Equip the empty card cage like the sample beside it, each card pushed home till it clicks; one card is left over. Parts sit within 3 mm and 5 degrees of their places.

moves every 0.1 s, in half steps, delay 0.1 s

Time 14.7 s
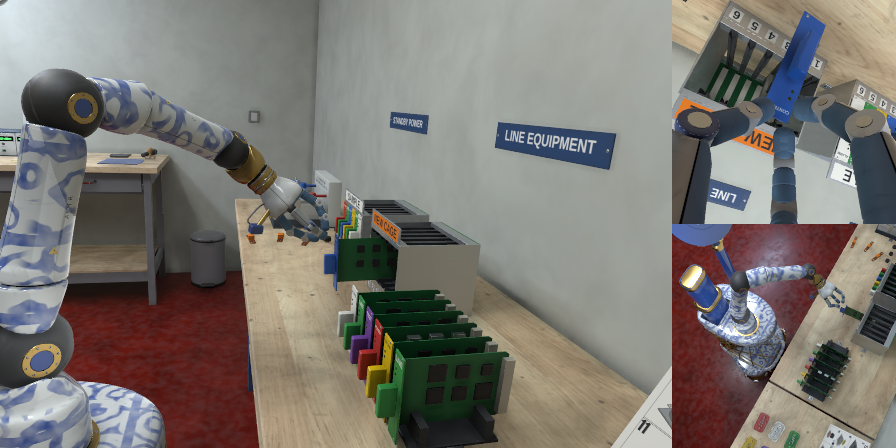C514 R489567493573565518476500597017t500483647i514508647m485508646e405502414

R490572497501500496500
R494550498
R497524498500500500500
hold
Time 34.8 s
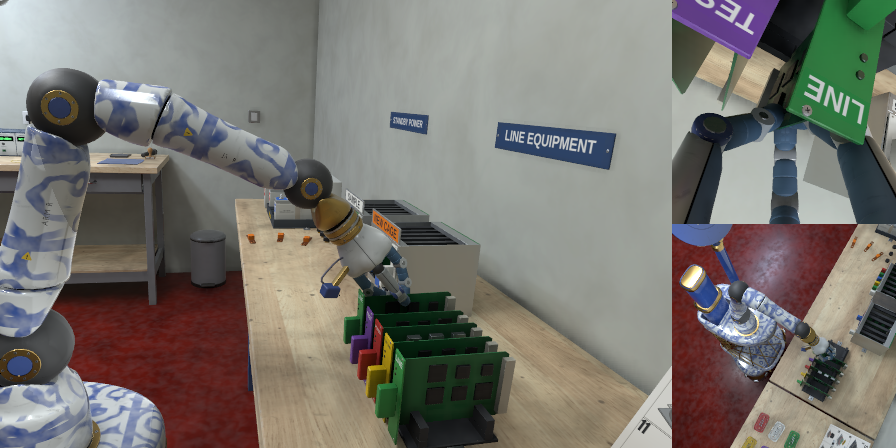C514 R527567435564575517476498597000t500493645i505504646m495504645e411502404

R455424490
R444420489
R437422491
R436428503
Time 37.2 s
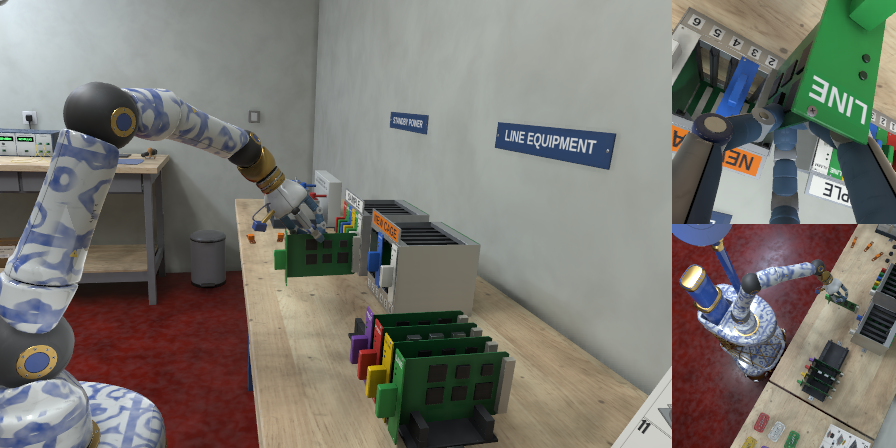C514 R490568505563575518476497597000t500493645i505504646m495504645e415505422

hold
hold
R513498502e503504510
R531498505499500502500e513508517
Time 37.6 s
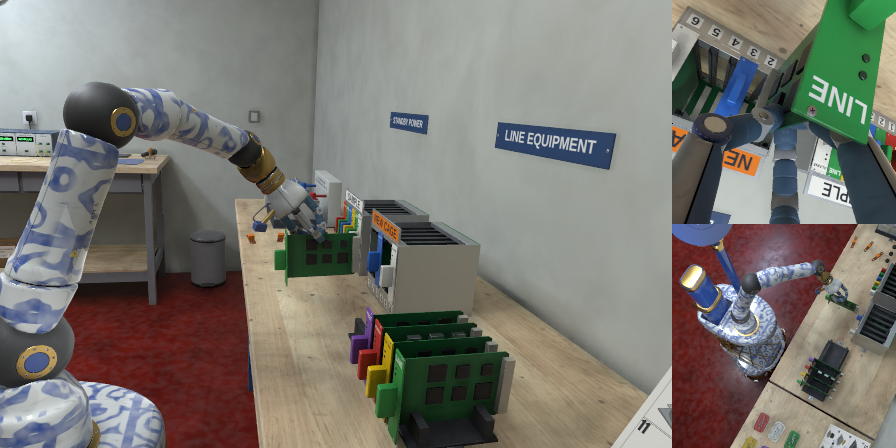C514 R491568505563575518475497597000t500493645i505504646m495504645e415506423

R543500509498498503500
R550498509
R553498512499500502500
R552498513
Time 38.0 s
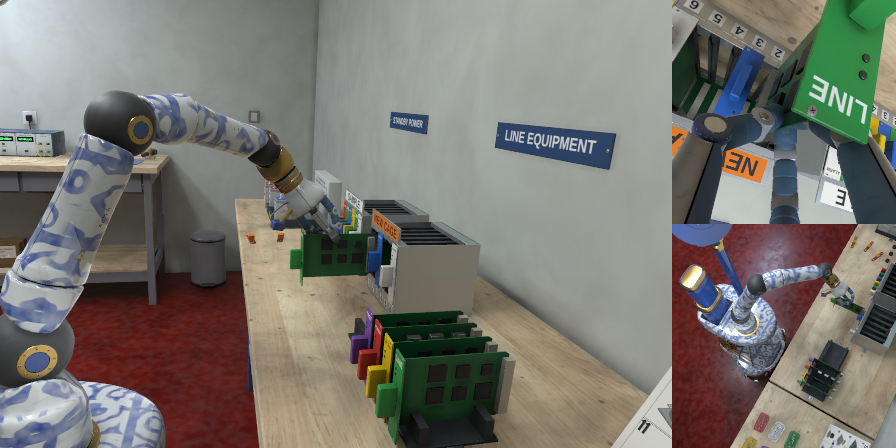C514 R503568508561577517475498597000t500493645i505504646m495504645e422509427

R553498512
R553498512
R546500511
R534500508
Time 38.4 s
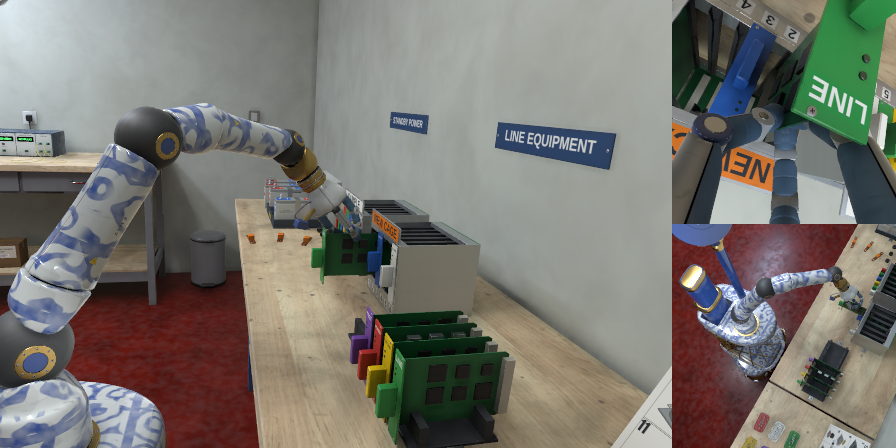C514 R514568511561577517475498597000t500493645i505504646m495504645e429515432

R516498505
hold
hold
R498498499
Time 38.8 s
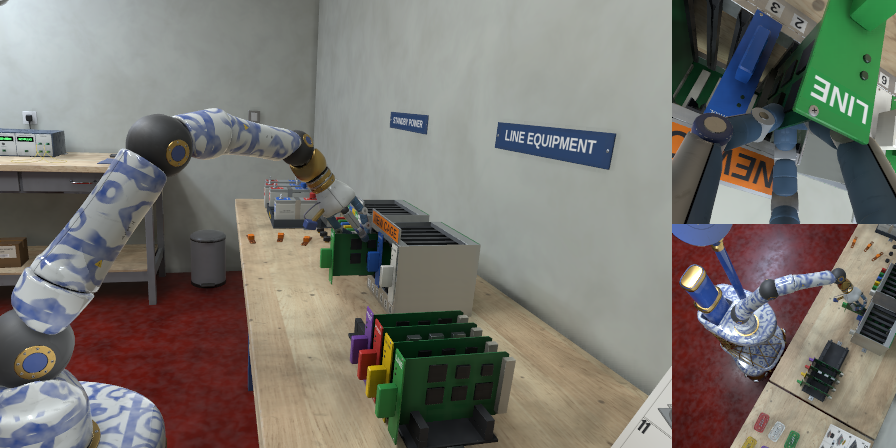C514 R515568511561577517475498597000t500493645i505504646m495504645e431516433

Rt500527480i468481468m531481469
Rt500510495i487492492m512492492
Rt500499500i501500500m500500501
R500500500t500499500i501500500m499500500
Rt500499499i501501499m499501499
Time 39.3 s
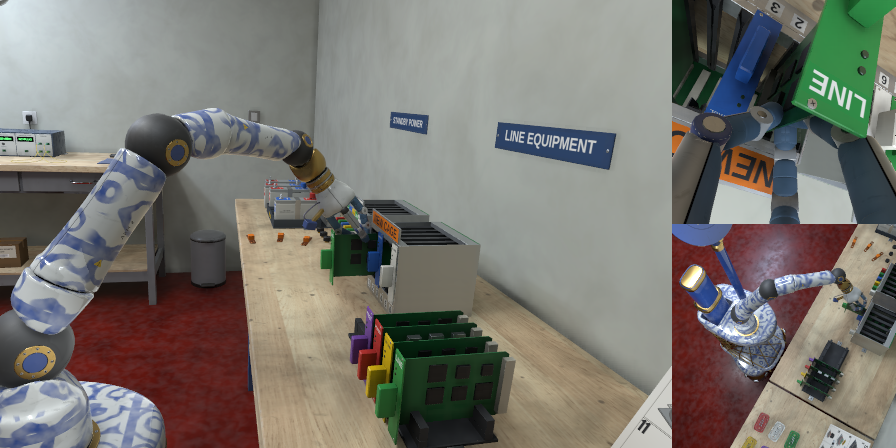C514 R515568511561577517475498597002t500490646i507505647m494505646e431516433

Rt500499499i501501499m498501499
Rt500495499i505503499m495502499
Rt500493500i506503500m494503501
Ri506502501m494502501
Rt500498501i504501501
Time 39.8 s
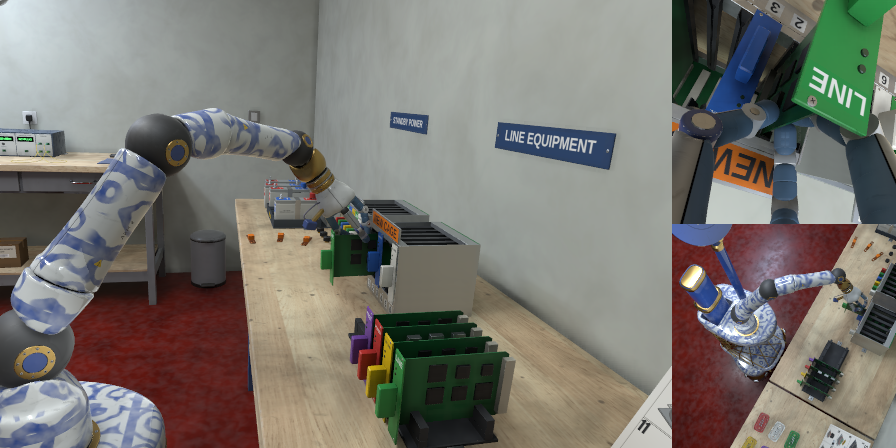C514 R515568511561577517475498597013t500484646i512508646m489507646e431516433

R498496499m497501501
R493484500
R484468495
R461454489500500497500
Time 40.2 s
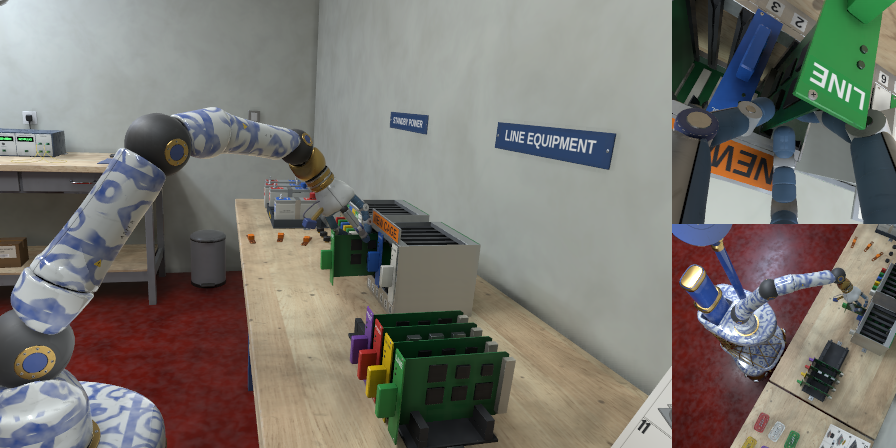C514 R514566511561577518475498597017t500483646i514508647m486508647e430515432

R440448481500500493500
R418464473503502490500
R408492467501502488500
R410524464501502486500
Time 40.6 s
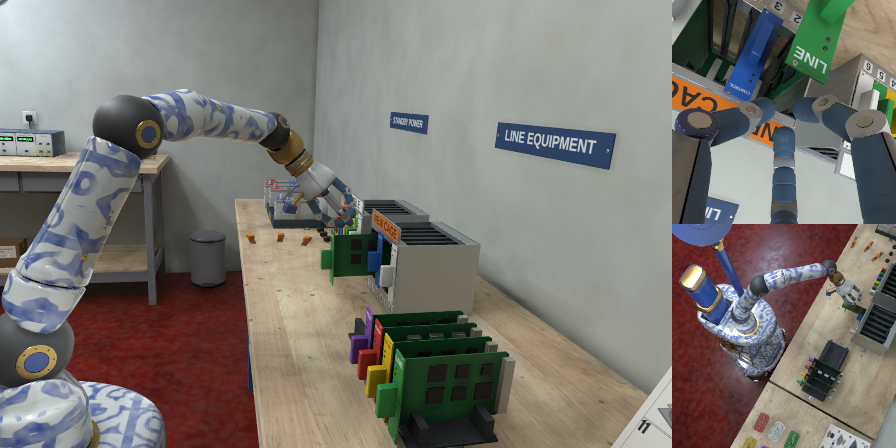C514 R497558505567572518475499597017t500483646i514508647m485509647e415506423

R425552470501502486500
R450576481501502488500
R474586491501500491500
R491572496501500496500
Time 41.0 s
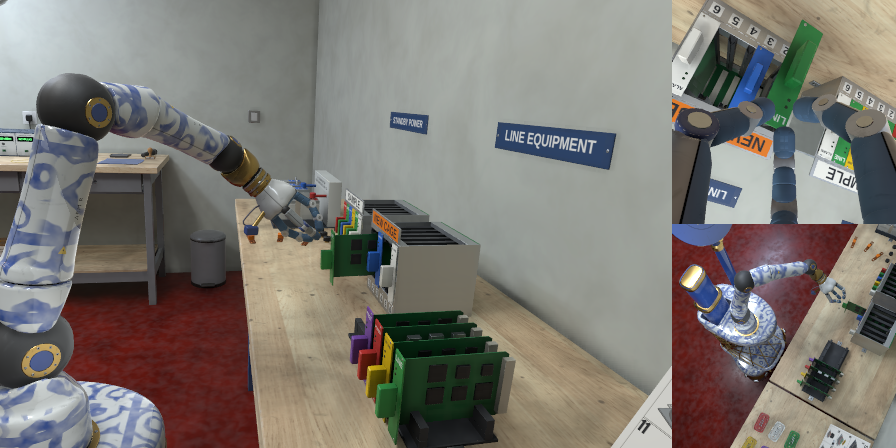C514 R486572501575564519476500597017t500483646i514508647m485509647e408503419

R495548496501500498500
R497524498501500498500
hold
hold
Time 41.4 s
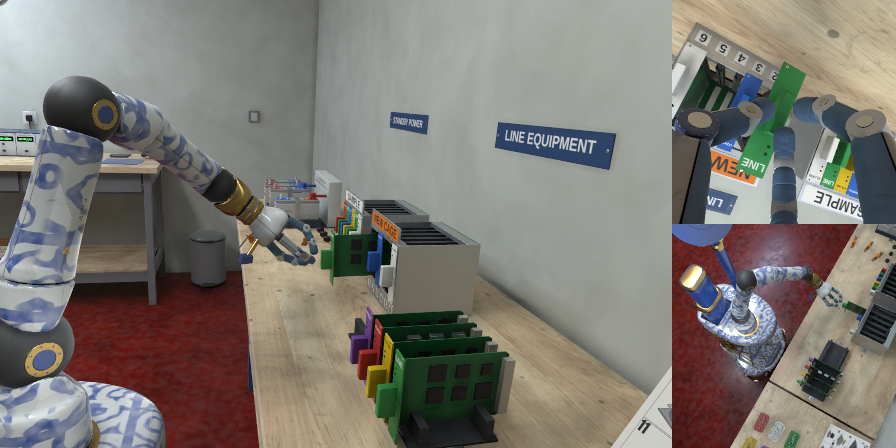C514 R485579500576563519476500597017t500483646i514508647m485509647e409504421

hold
R515500503t500505500i496498500m505497500
R530500510
R549500514t500505500i496497500
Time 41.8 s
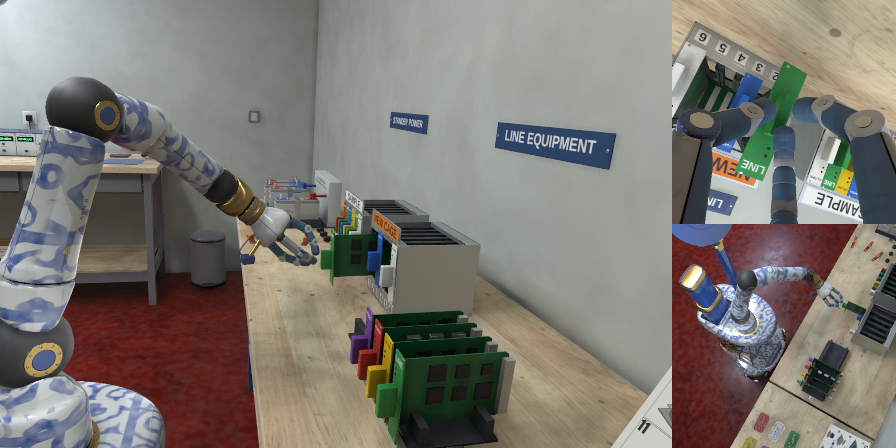C514 R489579502575563519476500597007t500488647i512507647m492505645e411505422

R564498514t500505500i495497500m504497500
R575502515t500505500m501499501
R574502514t500505500i495497500m502498501
R567498514t500505500i495497500m503498501
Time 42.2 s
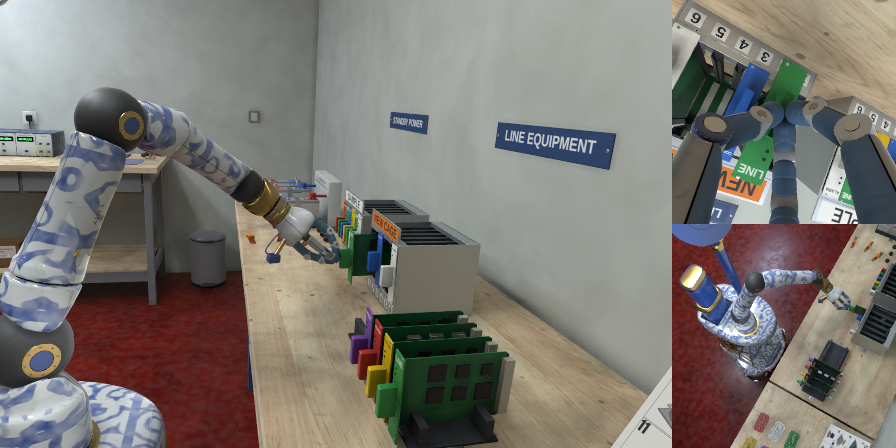C514 R505579505575563519476500597000t500492647i508504648m494504647e418508428

R558498512t500505497i493496496m506496497
R543500509t500505497i493496496m505496497
R532500506t500506497i493496496m506496496
R525498506
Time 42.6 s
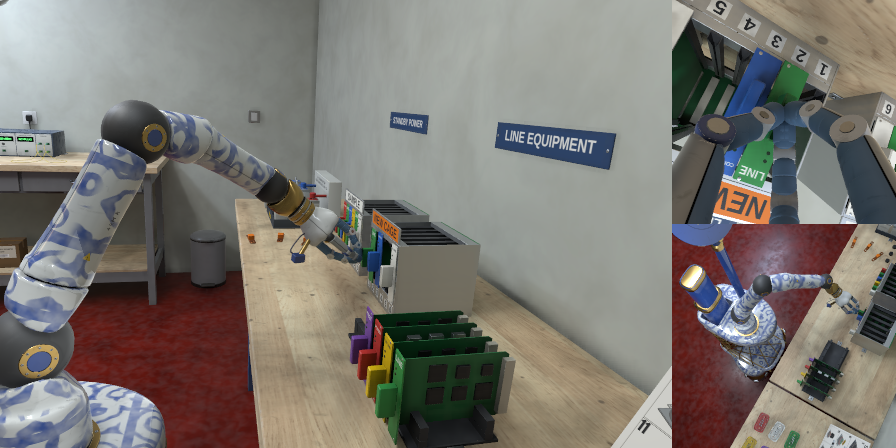C514 R513579507575563519476500597000t500492647i508503647m496503646e424512431

R525498506m505497498
R531502508i493497496m502498499
R534504508t500506497
Rt500509496i486497494m500497500
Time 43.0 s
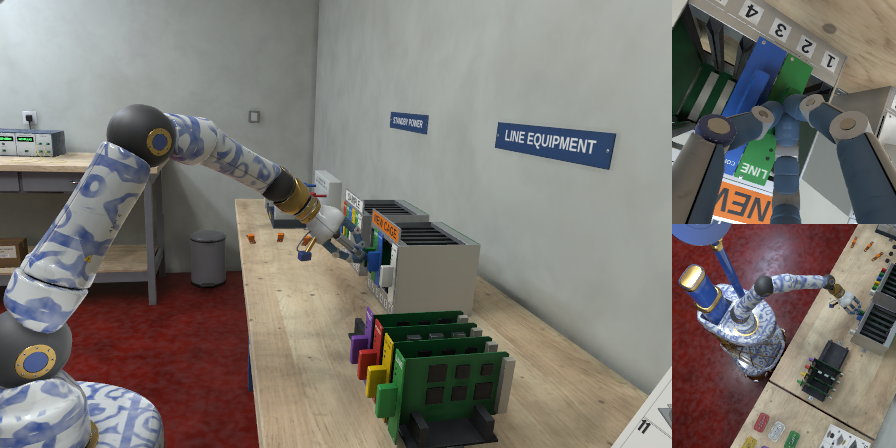C514 R516578508575563519476499597002t500491648i514500648m504502641e426513432

hold
R524508505498500499500
hold
hold
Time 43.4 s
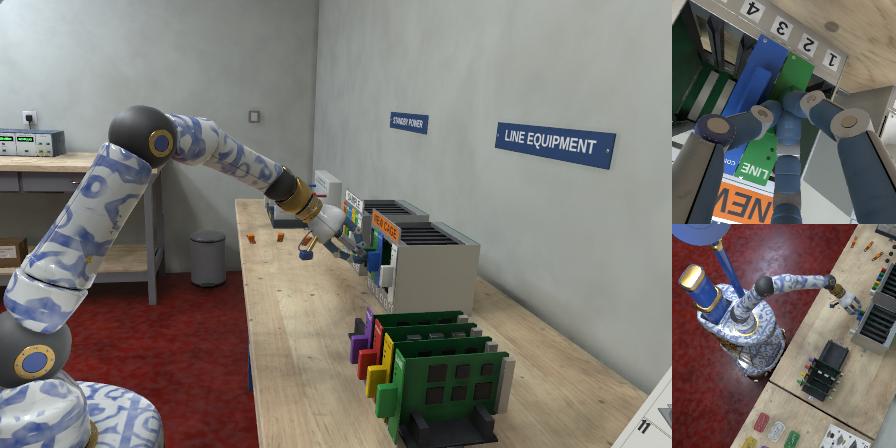C514 R516577508575563519476500597003t500490648i514500649m505501641e427513432

R510506500i484498494m497498502
R494504495t500506496i488500495m493500503
R467498481t500498498i495504497m487504505
R444488462500500503500t500492499i503506498m483506505
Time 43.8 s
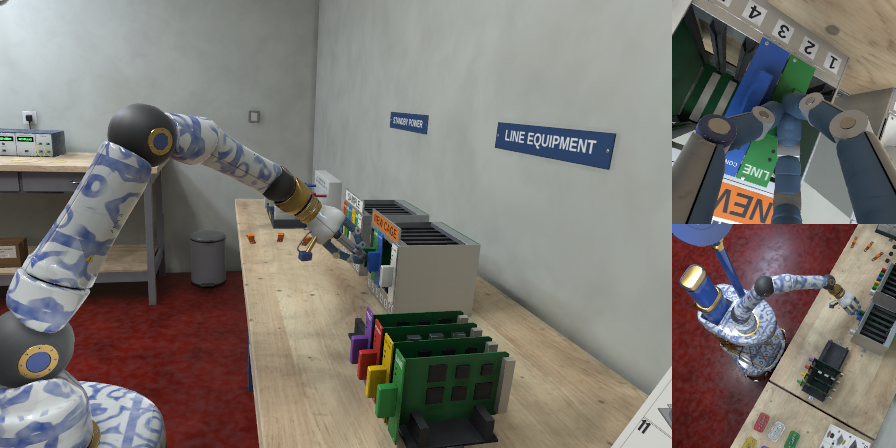C514 R513578506575563519476500597000t500491647i512501648m501503643e424511430

R454480431499500504500t500492500i504506499m484505504
R481482407499502509500t500494500i504505500
R495484395497502510500
R497482392497500510500
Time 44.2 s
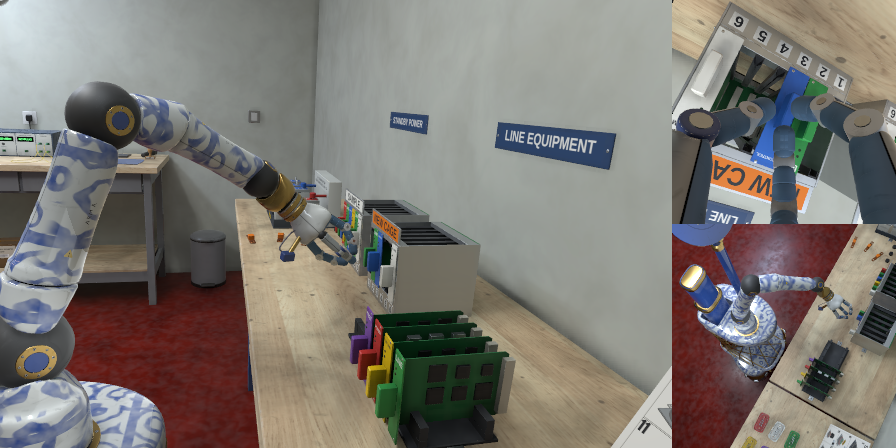C514 R507573485572567518476500597017t500483646i514508647m485508647e414504417

R500480391497500510500
R502482392497502510500
R501482394497502510500
R499482396497500510500
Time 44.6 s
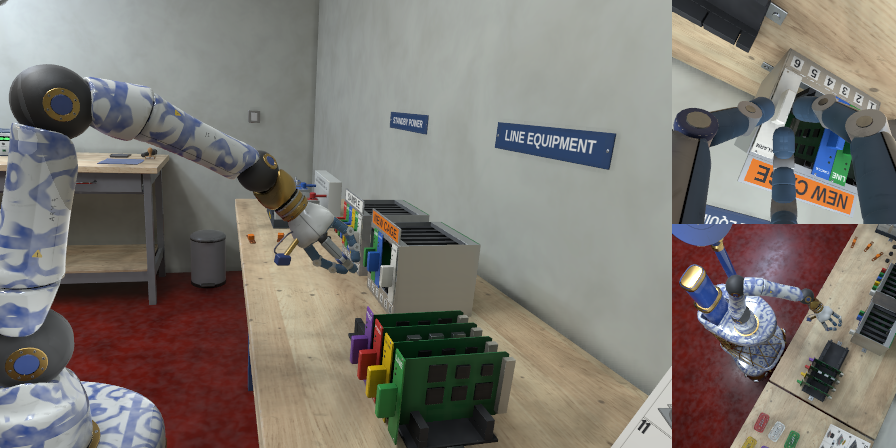C514 R507570465567572517476499597018t500483646i515508647m485508647e404500406

R503482394496500512500
R506484393496500512500
R509484395496500512500
R509484395495502514500
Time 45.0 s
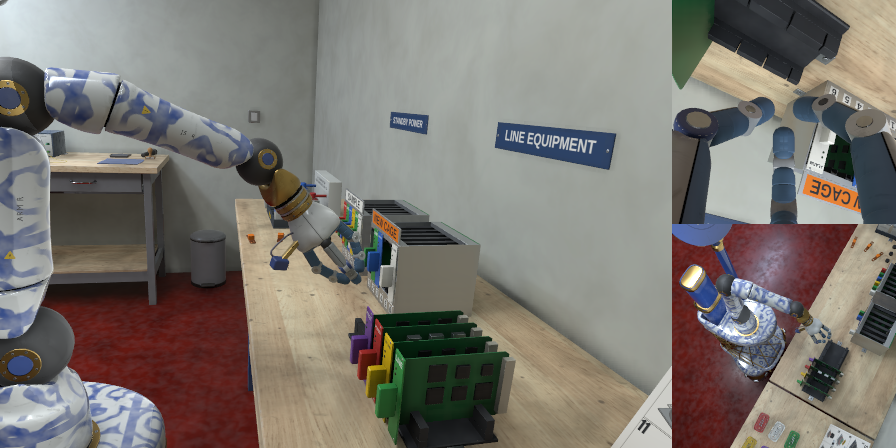C514 R509566439560578516476499597018t500483646i515508647m485508647e397500400

R514484396495502514500
R517486396495500514500
R516486403495500514500
R512488415496500512500
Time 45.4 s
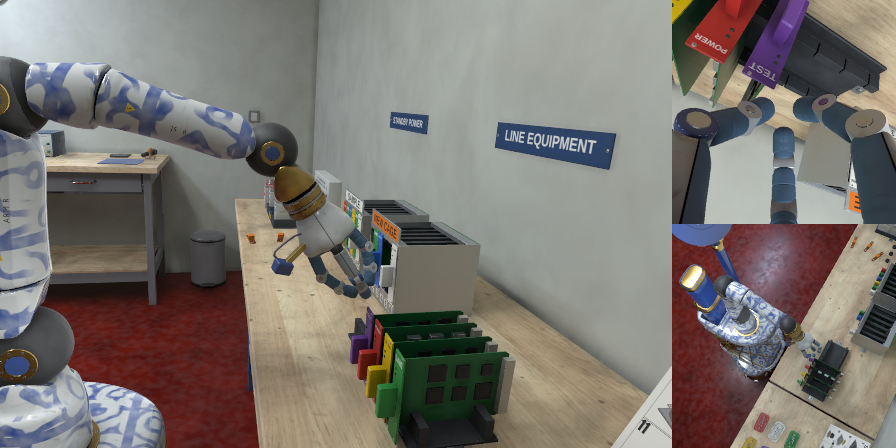C514 R511563419553584513476500597018t500483646i515508647m485508647e398500399

R510490435497500510500
R506494458
R504498481
hold
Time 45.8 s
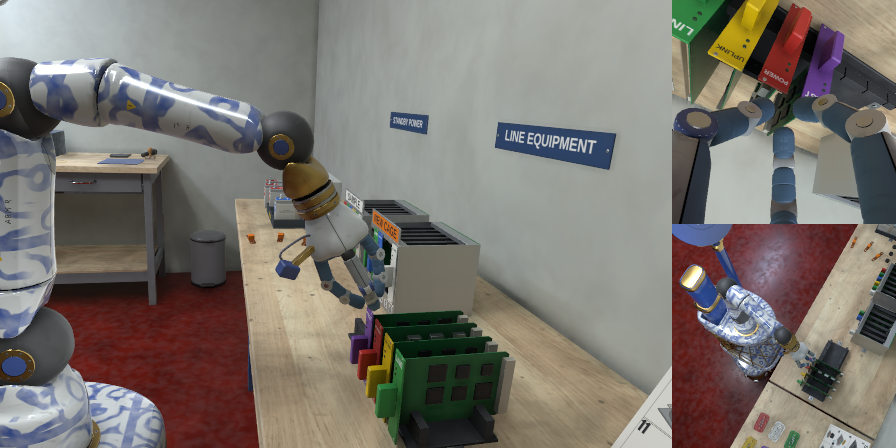C514 R513562409549586513476500597018t500483646i515508647m485508647e401500399

R500500500499500502500
hold
hold
R513500502
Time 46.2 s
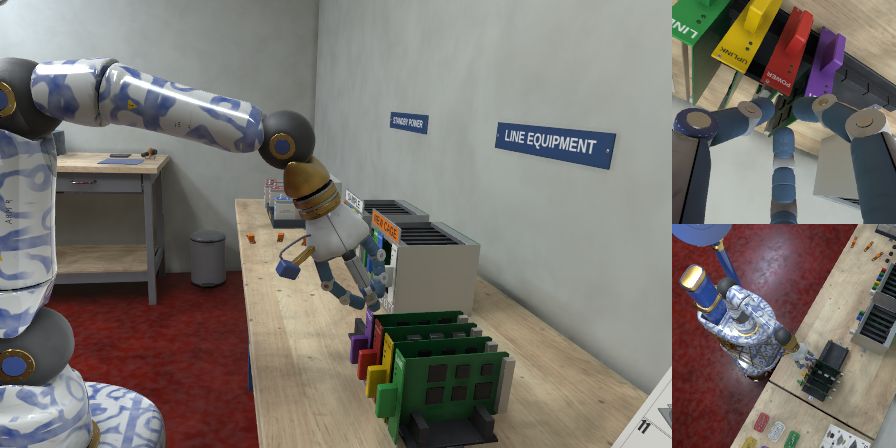C514 R513562409548587512476500597018t500483646i515508647m485508647e402500399

R531502505
R555508510502500501500
R568510512503500500500
R565518513
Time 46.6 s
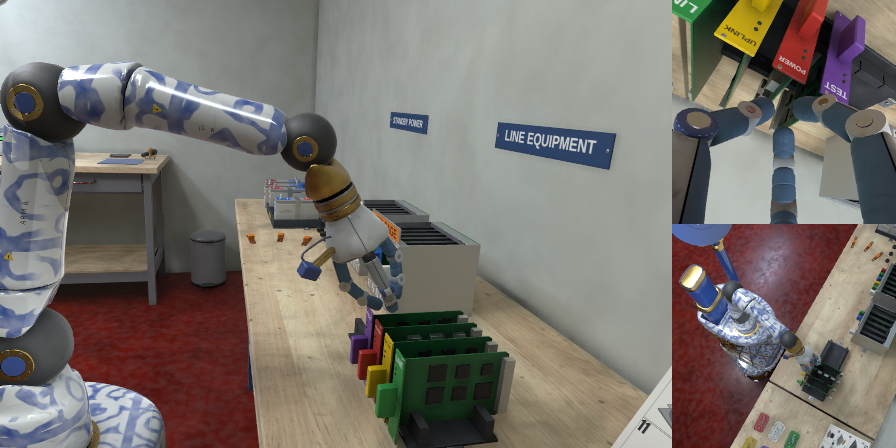C514 R525564412548587513476498597018t500483646i515508647m485508647e412502401

R553524512
R539532508501502498500
R525538506
R516536505
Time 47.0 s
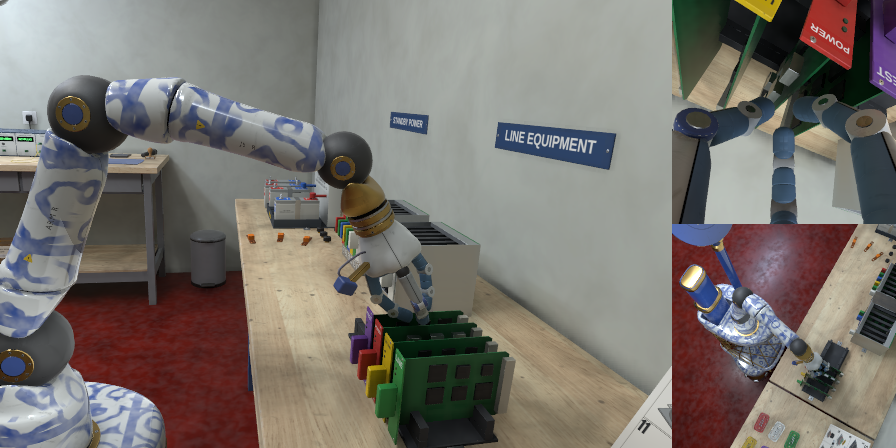C514 R533572414548587514476498597018t500483646i515508647m485508647e422504403

R510530503
R506518502
hold
hold
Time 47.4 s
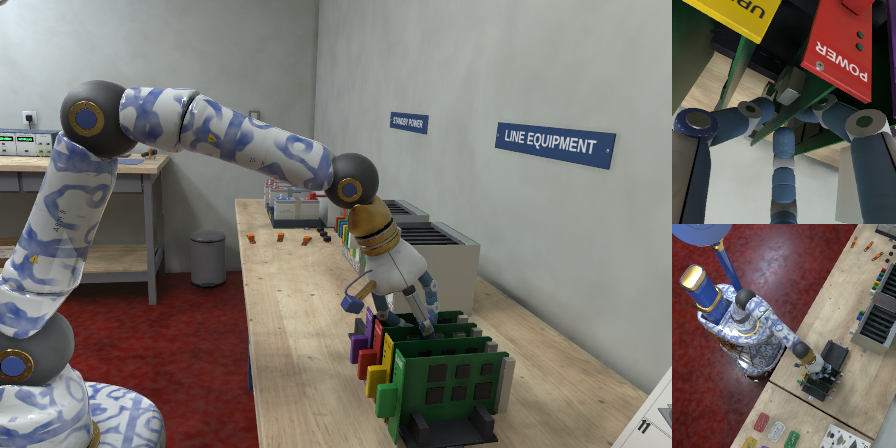C514 R534575414548587514476498597018t500483646i515508647m485508647e424505404

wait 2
Rt500502500i497499500m503499500
Rt500505500i495498500m505498500
Ri495497500
Rt500505500i495497500m505497500
Rt500505500i495497500m505497500
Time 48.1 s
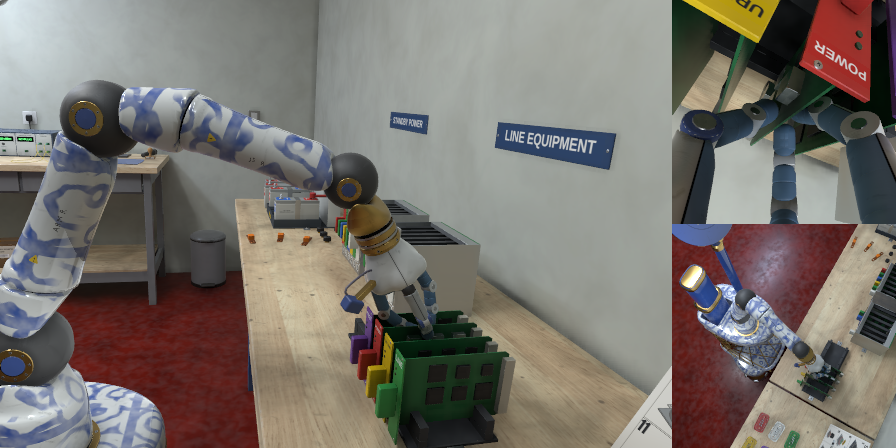C514 R534575414548587514476498597008t500488646i510506647m490506647e424505404

Rt500505500i495497500m505497500
Rt500501500i499499499m505497499
Rt500507496i490494494m509494494
Rt500521486i473484478m526484478
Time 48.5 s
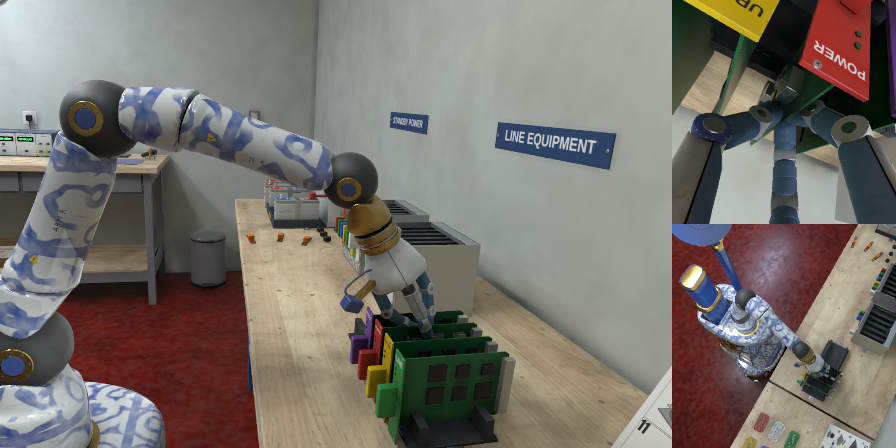C514 R534575414548587514476498597002t500490647i507505647m493505647e424505404

Rt500533475i462477460m537478460
Rt500535471i461477453m538477454
Rt500534472m538477455
R498496499i462477454
R498484499
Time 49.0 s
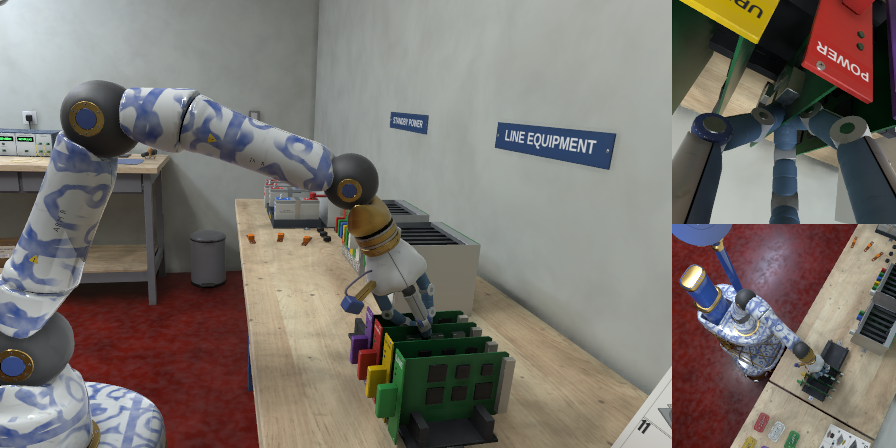C514 R534574414548587514476498597000t500493645i505504646m495504645e424505404

R498468499
R488448496
R475430494
R455422490t500533473
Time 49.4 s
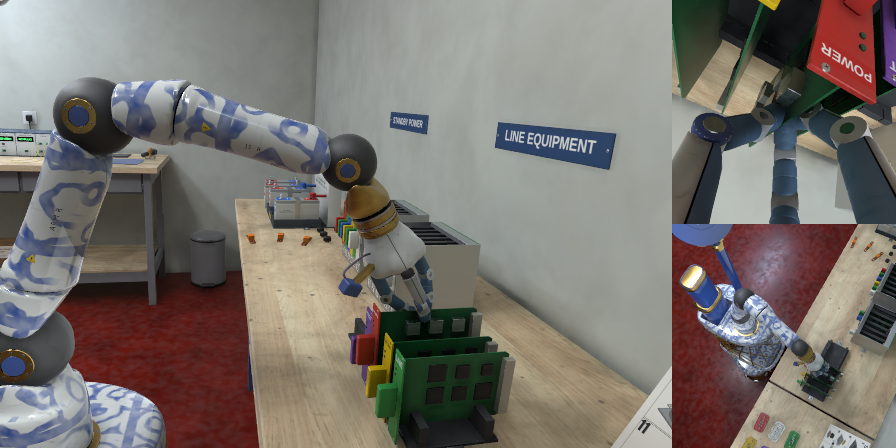C514 R531564413548586514476498597000t500493645i505504645m495504645e420504403

R443420486502500501500
R437418484
R440424491
R447442521
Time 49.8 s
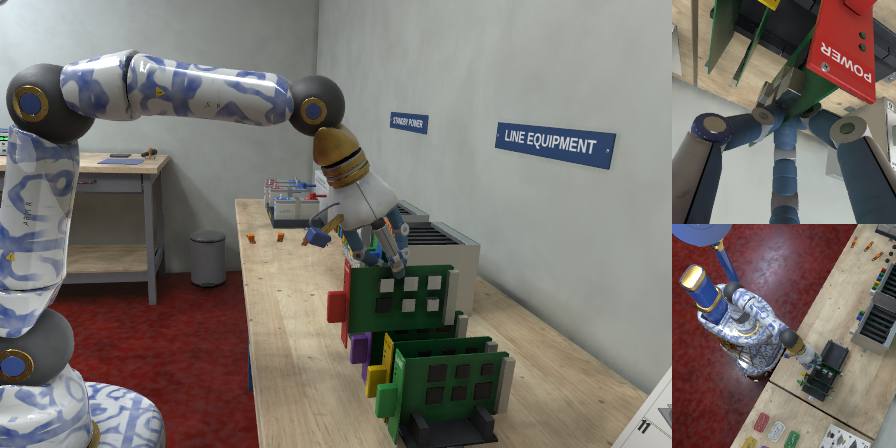C514 R518547410548586514476497597000t500493645i505504645m495504645e407501400

R457460555
R464480583
R473494594
R476498601
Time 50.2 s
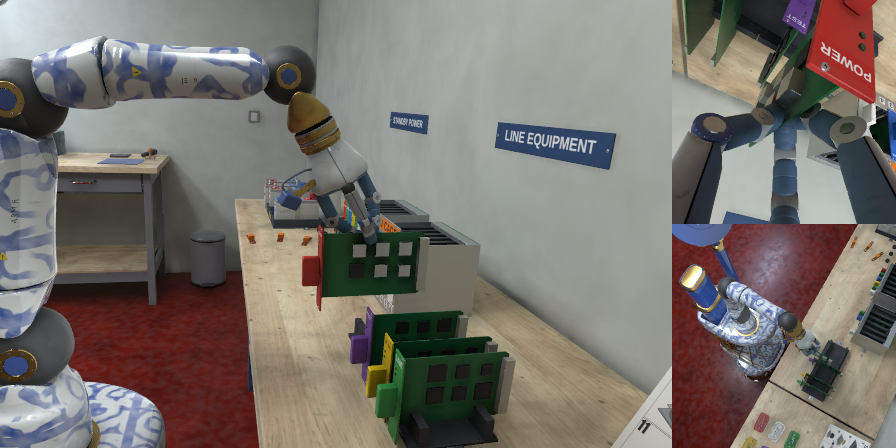C514 R510542429548587514477498597000t500493645i505504645m495504645e401500400

R477500600
R477504600
R477508600
R477516600
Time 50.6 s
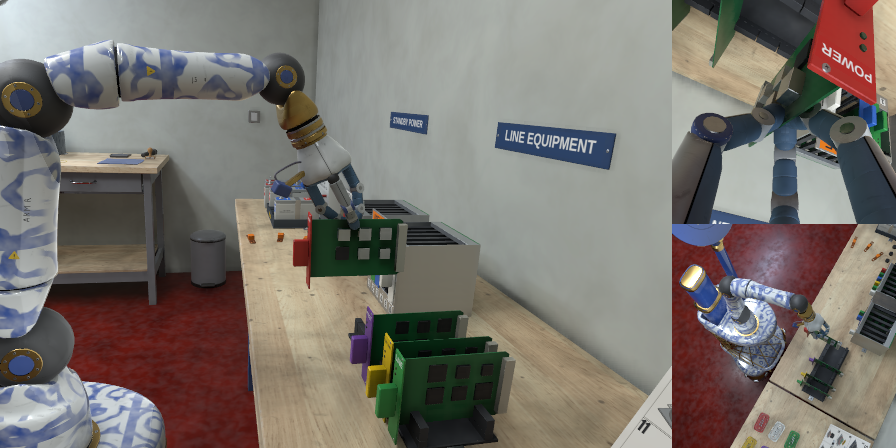C514 R504544451548587513477498597000t500493645i505504645m495504645e403500403

R476522597
R478530595
R477534592
R477536592
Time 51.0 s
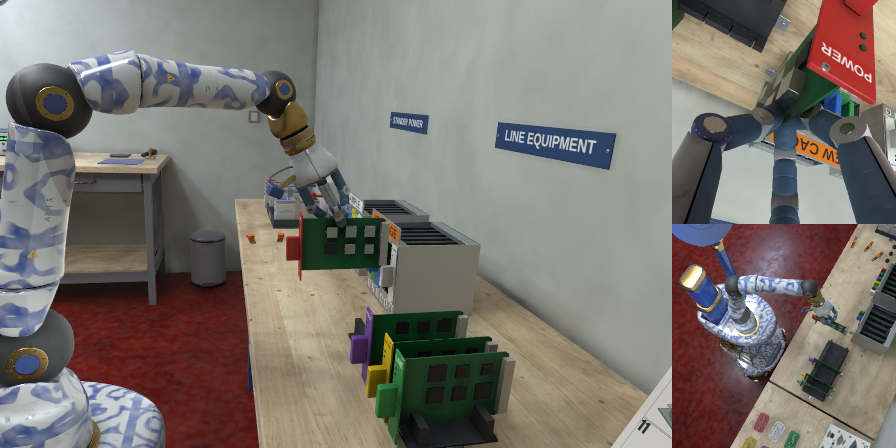C514 R500550469548587514477498597000t500493645i505504645m495504645e407501408

R477534592
R478534591
R477536592
R478536595
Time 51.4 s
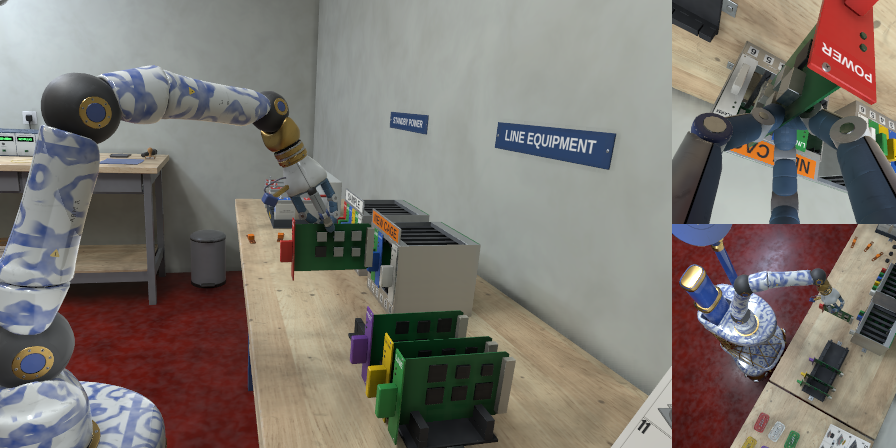C514 R495558489548587513477498597000t500493645i505504645m495504645e413504417

R477534592
R479532583
R481528573
R487520552
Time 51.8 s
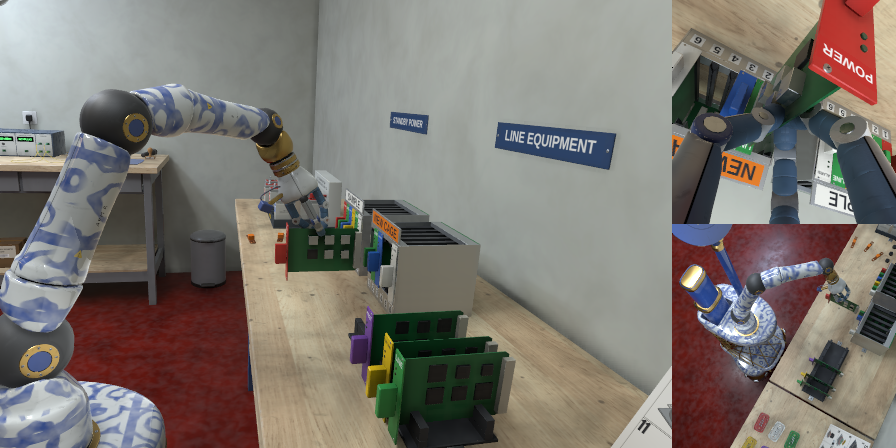C514 R490566509547587513477497597000t500493645i505504645m495504645e419509429

R491512536
R495504516
hold
hold
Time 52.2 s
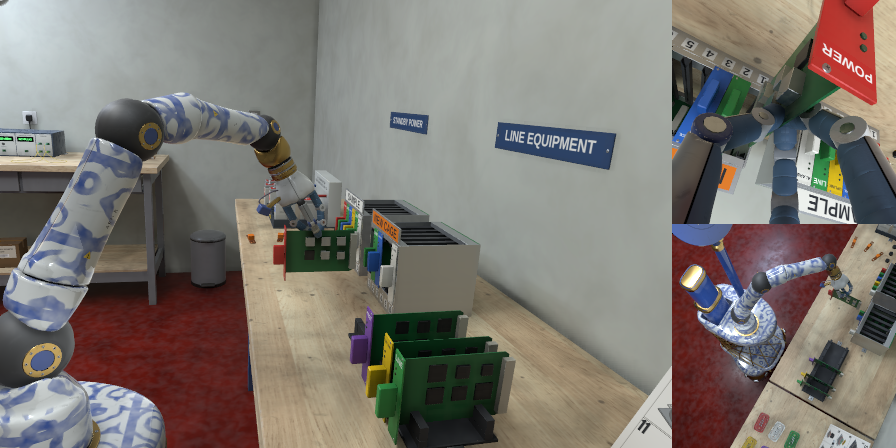C514 R489568512548587514477497597000t500493645i505504645m495504645e420511432

hold
R513498502500498500500
R528498506497496500500
R542498511
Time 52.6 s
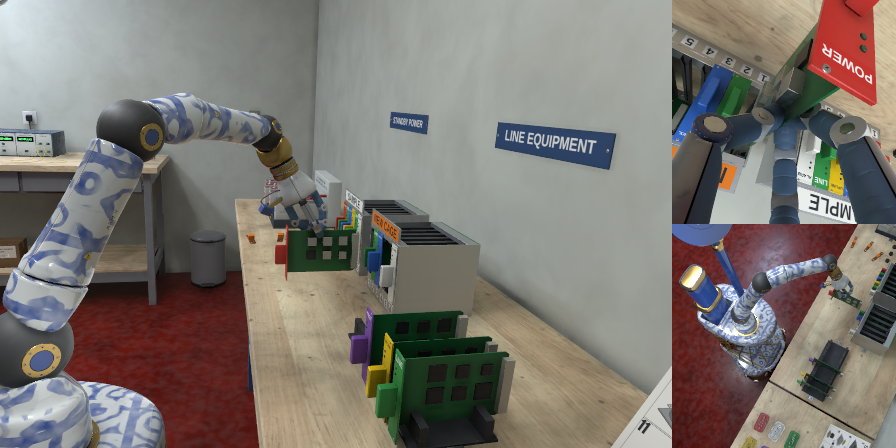C514 R493567513547587514475498597000t500493645i505504645m495504645e422512433

R548498513499498502500
R553498512
R555498510
R552498513
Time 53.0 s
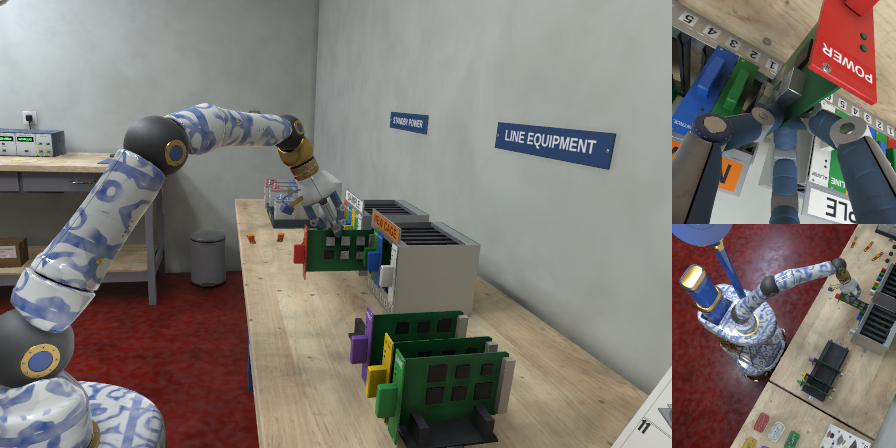C514 R503567516546588514475498597000t500493645i505504645m495504645e430519439

R552498513
R545498510
R532498506
R516498505
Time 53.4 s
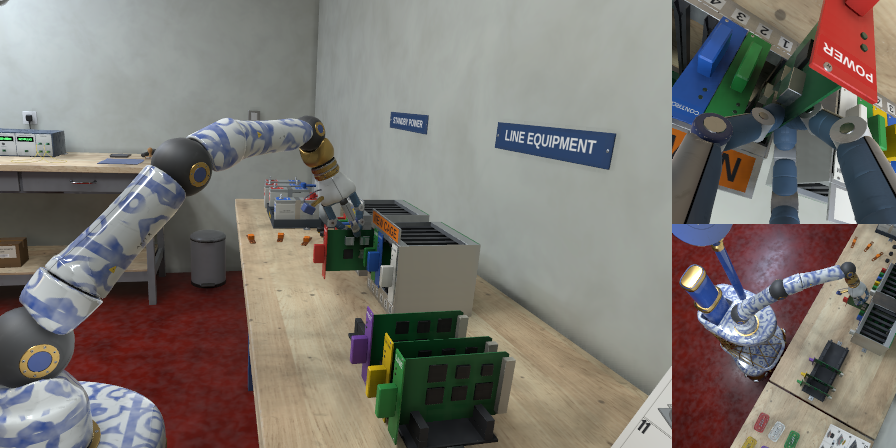C514 R513567518546588514475498597000t500493645i505504645m495504645e437527444

hold
hold
hold
hold
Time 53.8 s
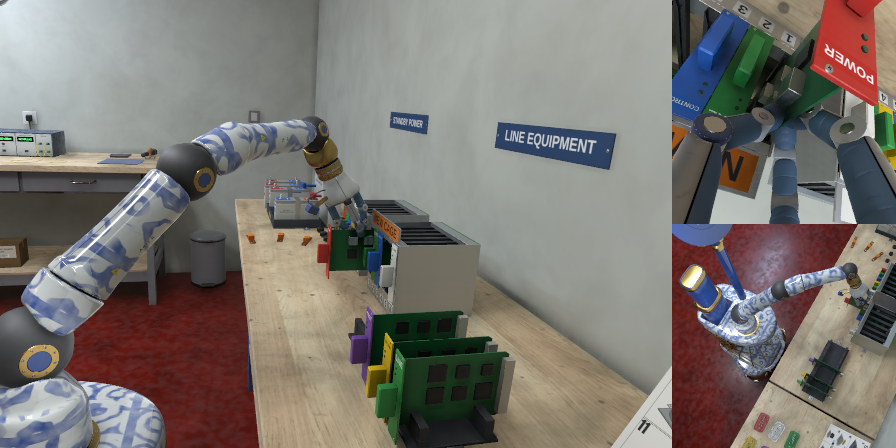C514 R513567518546588514475498597000t500493645i505504645m495504645e437527445

R500500500t500526481i468481469m532481469
Rt500510495i487492492m513492492
Rt500499500i501500500m499500500
Rt500499500i501500500m499500500
Rt500499499i501500499m499501499
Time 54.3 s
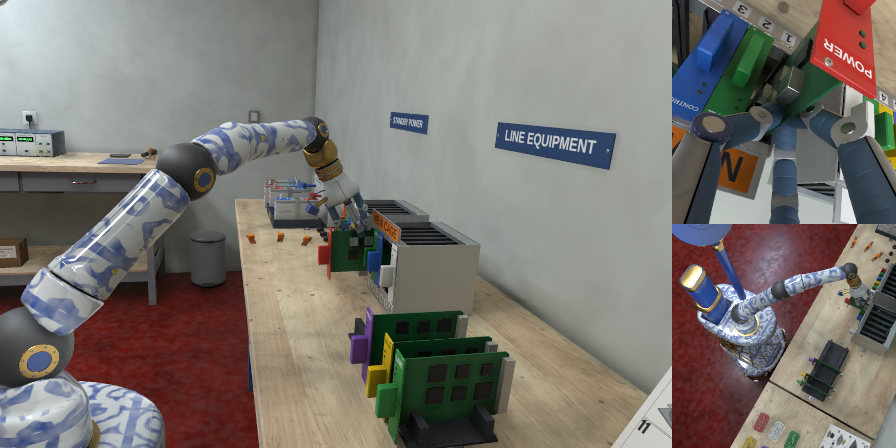C514 R514568518546588514475498597002t500490646i507505647m493505646e437527445

Rt500499499i501501499m499501499
Rt500495499i505503499m495503499
Rt500493500i507503500m494503500
Rt500494501m494502501
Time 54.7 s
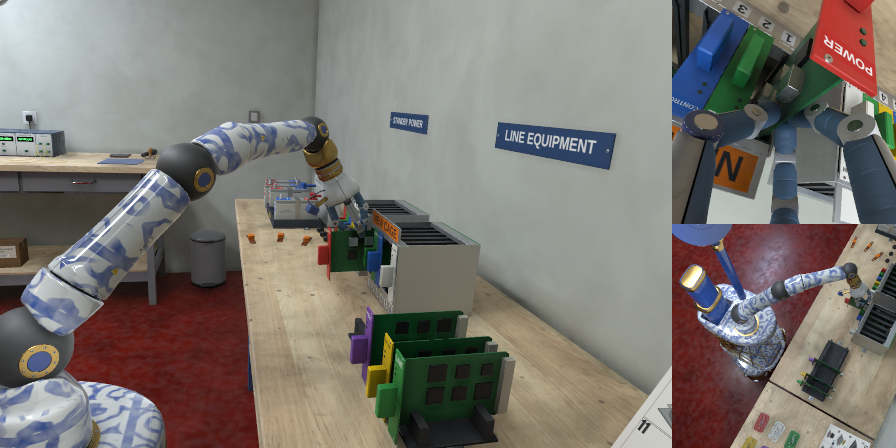C514 R514568518546588514475498597013t500484646i512508646m489508645e437527445

Rt500498501i504501501m496501501
R498496499
R493484500
R482468497500500497500
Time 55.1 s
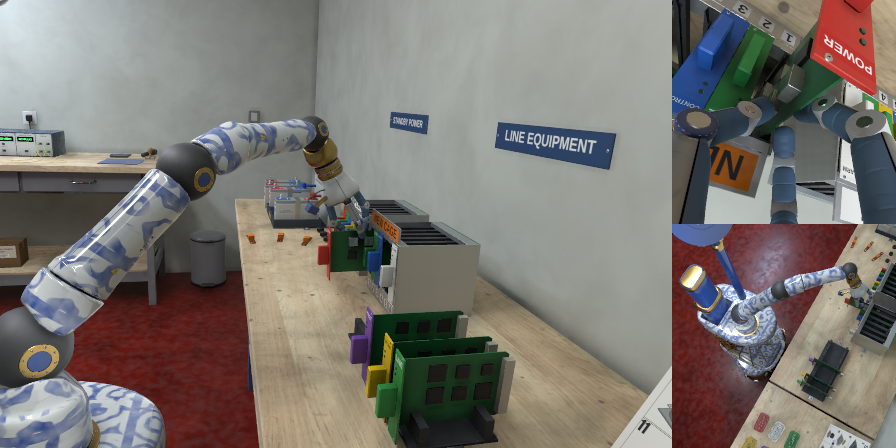C514 R512565518546587514475498597017t500483646i514508646m486508646e437527445

R461454489500500493500
R439448478502500487500
R418464470505502476500i501500500
R406492466507502470500
